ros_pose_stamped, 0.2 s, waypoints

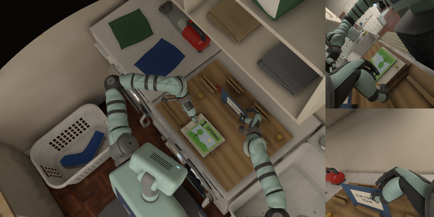R 613 66 999, 1 85 -53, 100 -1 0, 22, tips 12 22 105, 18 57 106, 3 57 106. L 431 227 926, -1 0 -100, 0 100 0, 17, tips 14 -19 91, 14 -60 91, 6 -36 62. Base. Camera 144 -268 2485, 13 36 -92, 78 -61 -13
right_pose: {position: {x: 0.6129, y: 0.0657, z: 0.9993}, orientation: {x: -0.620, y: -0.616, z: -0.346, w: 0.342}}
right_gripper: {position: 0.0224}
right_thumb: {thumb_x: 0.0124, thumb_y: 0.0218, thumb_z: 0.1046}
right_index: {index_x: 0.0175, index_y: 0.0569, index_z: 0.1057}
right_middle: {middle_x: 0.0030, middle_y: 0.0567, middle_z: 0.1057}
left_pose: {position: {x: 0.4312, y: 0.2272, z: 0.9260}, orientation: {x: -0.002, y: -1.000, z: 0.002, w: 0.003}}
left_gripper: {position: 0.0172}
left_thumb: {thumb_x: 0.0138, thumb_y: -0.0186, thumb_z: 0.0908}
left_index: {index_x: 0.0138, index_y: -0.0604, index_z: 0.0915}
left_middle: {middle_x: 0.0056, middle_y: -0.0364, middle_z: 0.0624}
base: {forward: 0.0000, left: 0.0000, turn_left: 0.000}

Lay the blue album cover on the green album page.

right_pose: {position: {x: 0.6124, y: 0.0656, z: 0.9895}, orientation: {x: -0.620, y: -0.616, z: -0.345, w: 0.342}}
right_gripper: {position: 0.0119}
right_thumb: {thumb_x: 0.0124, thumb_y: 0.0278, thumb_z: 0.1046}
right_index: {index_x: 0.0175, index_y: 0.0499, index_z: 0.1057}
right_middle: {middle_x: 0.0030, middle_y: 0.0507, middle_z: 0.1057}
left_pose: {position: {x: 0.4311, y: 0.2273, z: 0.9260}, orientation: {x: -0.002, y: -1.000, z: 0.002, w: 0.003}}
left_gripper: {position: 0.0173}
left_thumb: {thumb_x: 0.0138, thumb_y: -0.0182, thumb_z: 0.0908}
left_index: {index_x: 0.0137, index_y: -0.0608, index_z: 0.0915}
left_middle: {middle_x: 0.0056, middle_y: -0.0364, middle_z: 0.0619}
base: {forward: 0.0000, left: 0.0001, turn_left: 0.000}
